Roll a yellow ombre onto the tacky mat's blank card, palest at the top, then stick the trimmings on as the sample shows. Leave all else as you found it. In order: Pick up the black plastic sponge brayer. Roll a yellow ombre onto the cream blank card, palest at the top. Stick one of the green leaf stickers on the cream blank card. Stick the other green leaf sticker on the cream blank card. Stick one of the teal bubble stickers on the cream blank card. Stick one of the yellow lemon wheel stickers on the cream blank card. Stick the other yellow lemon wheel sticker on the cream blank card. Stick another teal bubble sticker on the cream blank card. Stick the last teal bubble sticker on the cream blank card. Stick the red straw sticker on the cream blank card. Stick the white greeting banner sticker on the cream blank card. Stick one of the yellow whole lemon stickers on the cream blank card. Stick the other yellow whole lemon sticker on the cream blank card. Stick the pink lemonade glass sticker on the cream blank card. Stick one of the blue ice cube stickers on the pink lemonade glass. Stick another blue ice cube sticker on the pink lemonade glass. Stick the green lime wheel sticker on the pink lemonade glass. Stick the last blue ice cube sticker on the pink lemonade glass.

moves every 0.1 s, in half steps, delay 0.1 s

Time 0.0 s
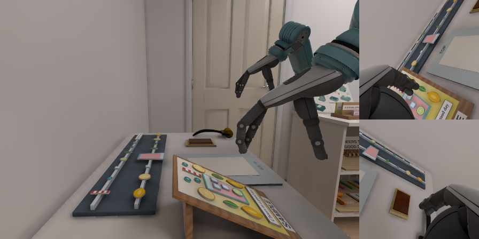C509 R565505423500600500407500538096t515488623i521606624m504606625e638493453 L541523331500600500593500462096t515512623i521394624m504394625e590530283

hold
B501497503
B504489510
B508478519
B513467528
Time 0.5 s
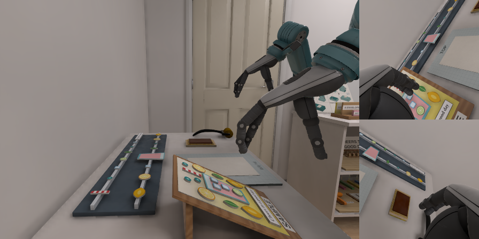C509 R562505425500600500406500535096t515488623i521606624m504606625e634493458 L541523332500600500594500465096t515512623i521394624m504394625e591530287

B516457536
B519450543
B522445548
B524441551
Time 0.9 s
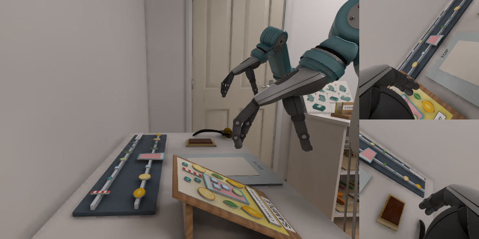C509 R550505437500600500403500523096t515488623i521606624m504606625e617493478 L541523342500600500597500477096t515512623i521394624m504394625e596530303

B525440553
B524441552
B523443550
B521447546
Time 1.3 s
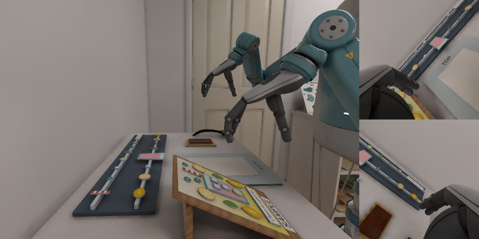C509 R533505449500600500400500507096t515488623i521606624m504606625e593493500 L539523354500600500600500493096t515512623i521394624m504394625e600530324

B518454540
B514463533
B511472525
B507482515
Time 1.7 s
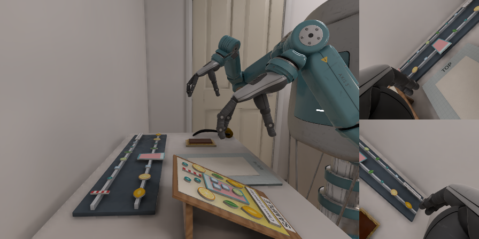C509 R520505456500600500400500497096t515488623i521606624m504606625e575493512 L536523361500600500600500503096t515512623i521394624m504394625e600530338

B503493506
hold
hold
hold
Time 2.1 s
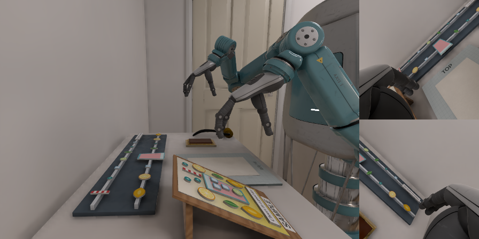C509 R519505456500600500400500496096t515488623i521606624m504606625e573493514 L536523362500600500600500504096t515512623i521394624m504394625e600530339

hold
hold
hold
hold
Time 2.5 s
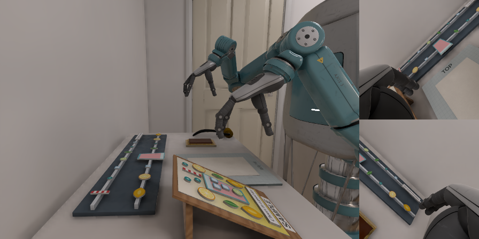C509 R519505456500600500400500496096t515488623i521606624m504606625e573493514 L536523362500600500600500504096t515512623i521394624m504394625e600530339

Li499500500m500507500
Li497500500m500533494
Li495500500m501555473
Li495500500m502549457
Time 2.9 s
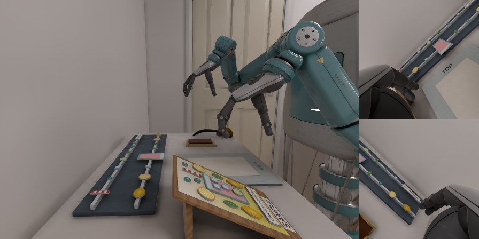C509 R519505456500600500400500496096t515488623i521606624m504606625e573493514 L536523362500600500600500504085t515512623i518395624m504430617e600530339

Lm502526462
Lm501508479
hold
Lm500501494
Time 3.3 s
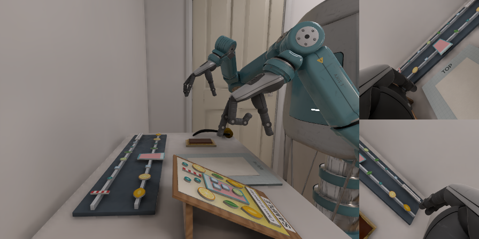C509 R519505456500600500400500496096t515488623i521606624m504606625e573493514 L536523362500600500600500504072t515512623i515395624m506456578e600530339

hold
Li500502501
R504504501500492500500t500506501i500494501m500494500 L494500498t500494502i500512502
R510508503500478500500t500511501i500489501m500488500 L484498491t500489501i500517499e484496485
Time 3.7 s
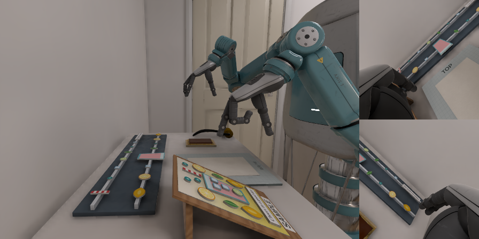C509 R519505456500600500400500494096t515490624i521604625m504605625e573493514 L536524362500600500600500504068t515511623i515399625m506457574e600530339

R518516506499468502500t500508501i500493501m500489500 L471494486t500489501i500513497e470492470
R524522511499464502500t500505500i500496500m500495500 L460494477t500490499i500510489e460486460
R529526512500462500500t500503500m500500501 L452492474t500491495i501511484e457484457
R530528510500462500500t500507501i500495500m500499500 L450492473t500489489i501510487e458482456
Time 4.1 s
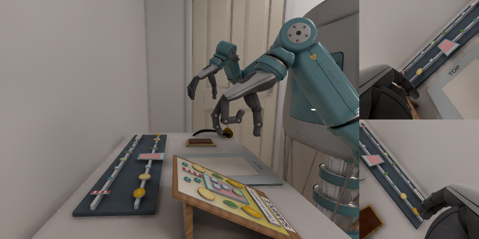C509 R524509458499600500405499469081t515499624i521595626m504595626e584490522 L528522358500600500600500504043t516496623i516419614m506457574e592528332

R530528510500464500500t500501500i500501500m500499500 L449492474t500488484i501510494e461478455
R532528511500464500500t500504500i500498500m500497499 L450494473t500490487i500503499e465478464
R532526511500462500500t500498500i500501500m500499500 L450492473t501489492i501505499
R532526511500462500500 L449492474t499501500i500502499
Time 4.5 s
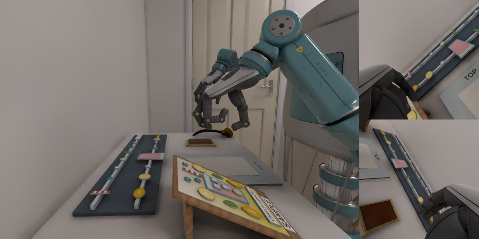C509 R530515460499600500417499445076t515503625i521593626m504593625e595482529 L518521352500600500600500504025t516482607i517427608m506457574e585523325

R529526512498464499500t500497500 L449492474t500499499i501506498m500500498
R530528510500464497500 L450494473t501497499i500501500m500499500
R530528510501462498500 L450494473m500500501
R530528510500462500500 L451492475
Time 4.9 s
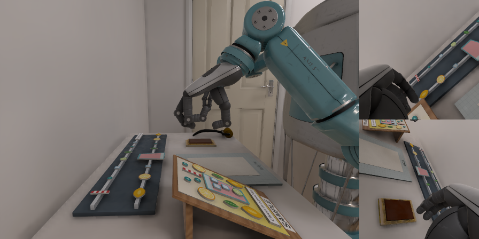C509 R537521462500600500434500425079t515500625i521594626m504594625e601471533 L507519347500600500600500504020t517479606i517430607m506456574e579520323

R532528511500462500500 L451492475i500502500m501500500
R530526513500462500500 L452494474t500498500i500500501
R529526512500462500500 L450494473t500499500i500501500
R529526512500464500500 L450492473i500499500
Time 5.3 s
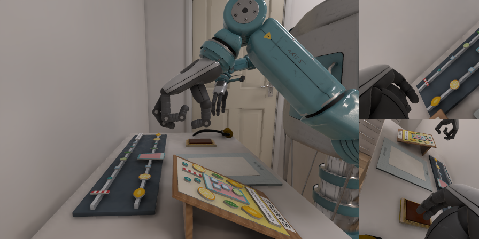C509 R543526465500600500457500410079t515500625i521594626m504594625e602461535 L497518341500600500600500504018t517476606i517431608m507456574e573515322

R530526510500464500500 L452492474499502502500m499500500
R529526512500462500500 L454492475
R526522509500464500500 L463494480
R518516506500468500500 L471496486
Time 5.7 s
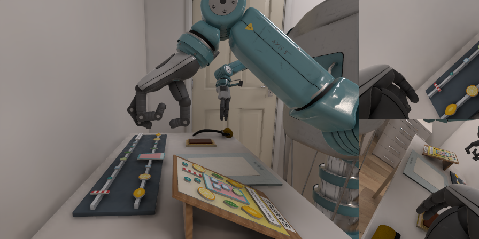C509 R549532467499600500482500402079t515500625i521594626m504594625e602462535 L487516336500600500600500503018t517476606i517430608m506456574e567511321

R510508503500478500500 L483498492
hold
hold
L500500500
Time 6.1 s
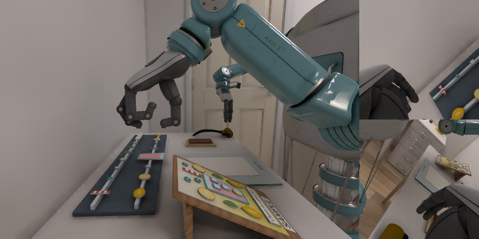C509 R550533467500600500492500400079t515500625i521594626m504594625e603466534 L485516335500600499600500503018t517477606i517430608m506456574e566509320

hold
R500502500 L500502500
R500514500e497508500 L500514500e498514499
R500530500e492510501 L500530500501500498500e497532498
R498538499e483504502 L500542500e495544496
R498534499e479492502 L498534499e492542497
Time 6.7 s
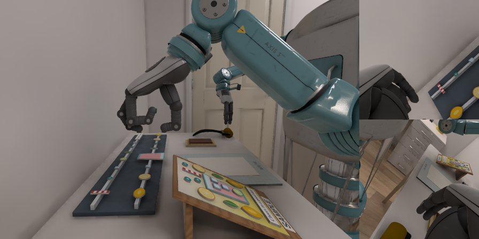C509 R550537467500600500491500400079t515500625i521594626m504594625e601468535 L485521335500600500600500503018t517477606i517430608m506456574e566515320

R500520500e484486501 L500518500e495528496
L500502500499500502500
hold
hold
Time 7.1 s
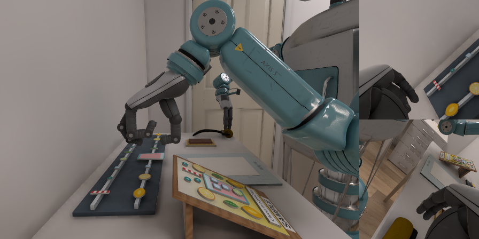C509 R550540467499600500491500400079t515500625i521594626m504594625e599466535 L485524335500600500600500503018t517477606i517430608m506456574e565518320

hold
hold
R500514500500502500500
R498528499e507542498
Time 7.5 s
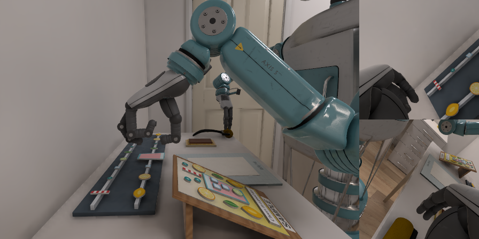C509 R550541467499600500491500400079t515500625i521594626m504594625e600467535 L485524335500600499600500503018t517477606i517430608m506456574e565518320

R498536499
R498534499
R500526500
R500516500
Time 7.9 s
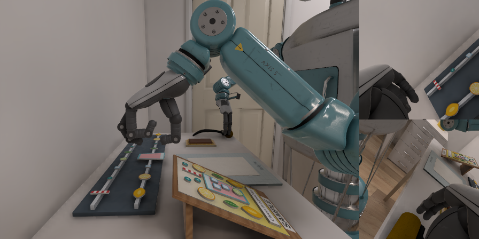C509 R550548467500600500490499400079t515500625i521594626m504594625e601477534 L485524335500600500600500503018t517477606i517430608m506456574e565518320

R499508502
hold
R500500500
Rt500501500i500498500m500497500
Rt500503500i500496500m500495500
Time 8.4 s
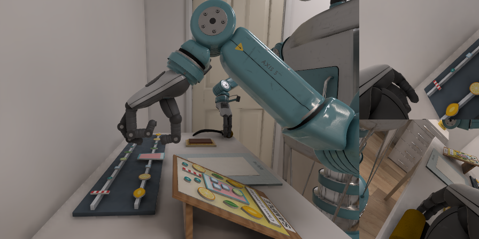C509 R550549467499600500491500400078t515500625i521594626m504593626e601478534 L485524335500600499600500503018t517477606i517430608m506456574e565518320

Rm500495500
Rt500503500i500496500m500495500
Rt500503500i500496500m500495500
Ri500496500m500495500
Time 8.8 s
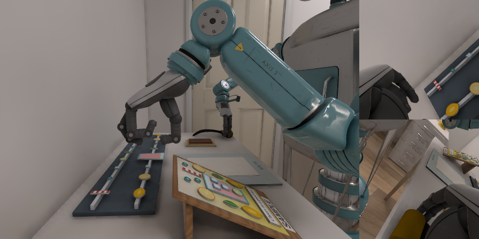C509 R550549467499600500491500400068t515504625i521588626m504586626e601478534 L485524335500600499600500503018t517477606i517430608m506456574e565518320

Rt500503500i500496500m500495500
Rt500503500i500496500m500495500
Ri500496500m500495500
Rt500503500i500496500m500495500
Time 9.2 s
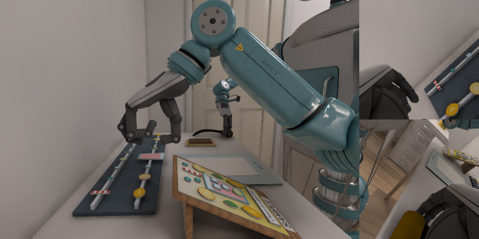C509 R550549467499600500491500400061t515506625i521583626m504581626e601478534 L485524335500600499600500503018t517477606i517430608m506456574e565518320

Rt500498500i500495500m500500499
Ri500495500
Ri500495500m500501500
Rt500505500m500498500
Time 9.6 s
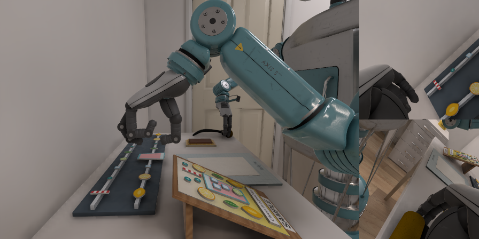C509 R550549467499600500491500400060t515504625i521578626m504581625e601478534 L485524335500600500600500503018t517477606i517430608m506456574e565518320

Rt501519499i500490498m500494499
Rt502532496i500482496m500490498
R500498500t502535494i499479495m500489498
R500488500501500506500t502536493i499476494m500487497
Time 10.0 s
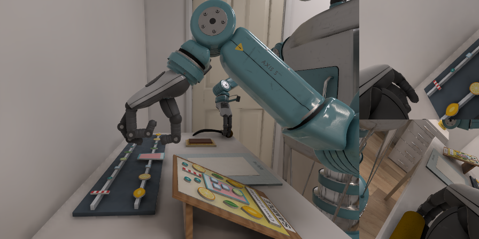C509 R550549467499600500491500400055t515508625i521577625m504578625e601478534 L485524335500600499600500503018t517477606i517430608m506456574e565518320

R500474497503500510500
R490464490501498508500
R475460484500498507500
R452466471500498507500
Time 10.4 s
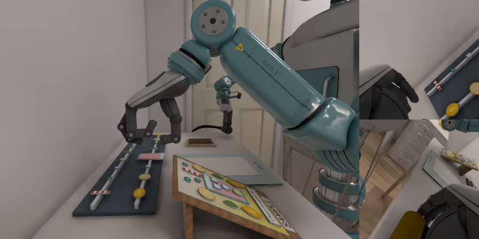C509 R547542465494600501491500400055t515508625i521577625m504578625e600474534 L485524335500600500600500503018t517477606i517430608m506456574e565518320

R434474458501496508500
R418484446500496510500
R409490441500496513500 L500500500
R407496440502496514500
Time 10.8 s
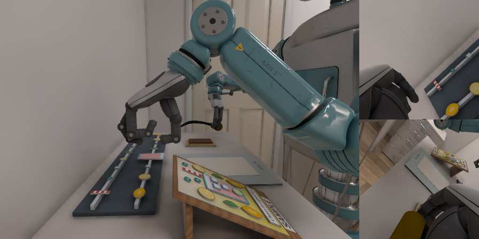C509 R531539455487599500494500400055t515508625i521577625m504578625e590499524 L485524335500600499600500503018t517477606i517430608m506456574e565518320

R407498440502496514500
R412504441500496513500
R417514445499496512500
R433520457500496510500
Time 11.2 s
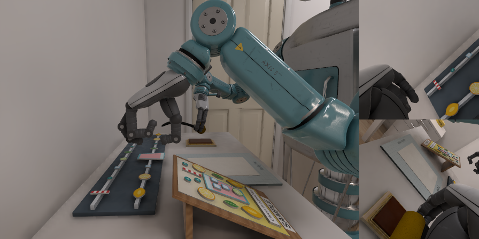C509 R512540443479598500497500400055t515508625i521577625m504578625e574509510 L485524335500600499600500503018t517477606i517430608m506456574e565518320

R453522469501496508500
R475516484
hold
R500502500499500502500
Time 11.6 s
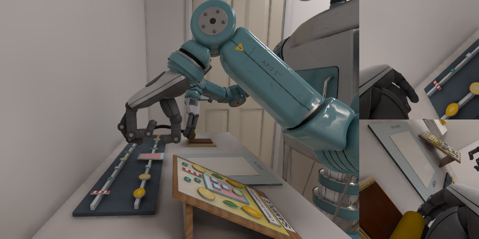C509 R506543439476597501499501400055t515508625i521577625m504578625e569511504 L485524335500600499600500503018t517477606i517430608m506456574e565518320

hold
hold
R497510498
R504518495
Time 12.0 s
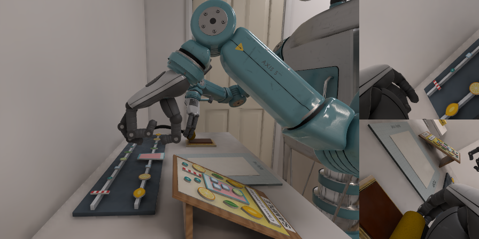C509 R506544439475597500499500400055t515508625i521577625m504578625e570511504 L485524335500600500600500503018t517477606i517430608m506456574e565518320

R538514496
R577506498
R600504500
R594500498
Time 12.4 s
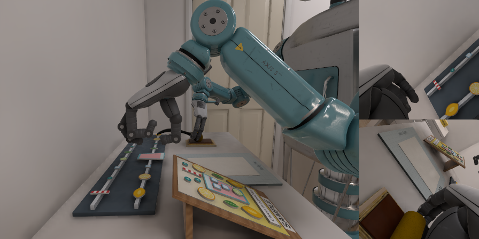C509 R518545438474597500499500400055t515508624i521577625m504578625e578512510 L485524335500600500600500503018t517477606i517430608m506456574e565518320

R548488499
R494478501
R446480502
R420492500
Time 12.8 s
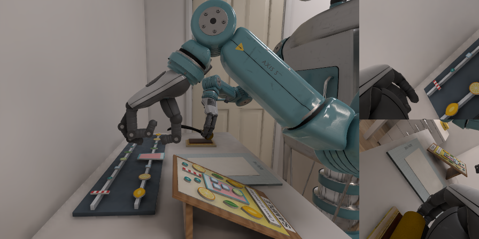C509 R520542438475597500499500400055t515508624i521577625m504578625e578510511 L485524335500600499600500503018t517477606i517430608m506456574e565518320

R414504501
R424510501
R454516501
R493518500
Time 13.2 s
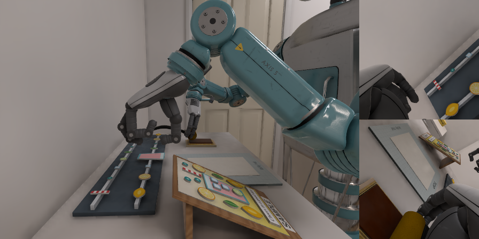C509 R505544438476597500500500400055t515508624i521577625m504578625e569511504 L485524335500600499600500503018t517477606i517430608m506456574e565518320

R543514500
R580506500
R600504500
R597502501
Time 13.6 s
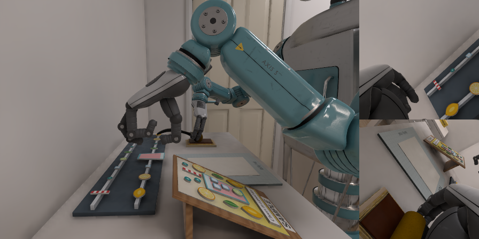C509 R518545438475597500499500400055t515508624i521577625m504578625e577511510 L485524335500600500600500503018t517477606i517430608m506456574e565518320

R567490501
R534480495
R516478479
R516486459
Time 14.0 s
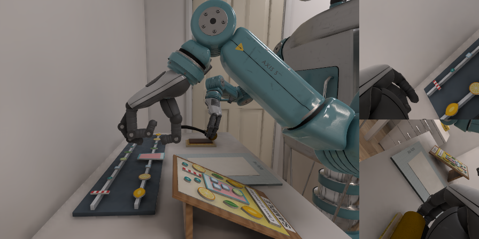C509 R527542436475597500499500400055t515508624i521577625m504578625e581510513 L485524335500600500600500503018t517477606i517430608m506456574e565518320

R522492434
R527494415500498500500
R529496404
R529498402
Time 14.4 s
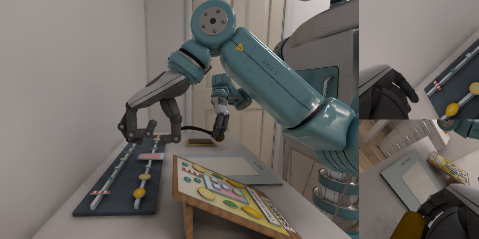C509 R533541420475597500500500400055t515508624i521577625m504578625e575517502 L485524335500600499600500503018t517477606i517430608m506456574e565518320

R531500403e474540415
R531500403497498500500e479536412
R531498403e481528413
R531498403500498500500e480522410
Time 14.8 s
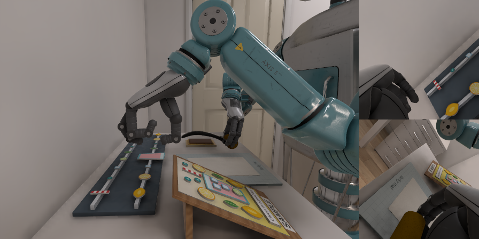C509 R539541400475597499501500400055t515508624i521577625m504578625e570524484 L485524335500600499600500503018t517477606i517430608m506456574e565518320

R531500403500498500500
R529502404
R527506410
R525514416500498500500
